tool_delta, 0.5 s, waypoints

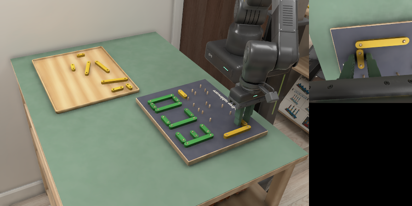R 292 621 773, 0 100 0, -88 0 -47, 24. Base. Camera 654, 2 59 81, 100 -3 0

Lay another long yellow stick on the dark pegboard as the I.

R493504475500500500500 B500500500
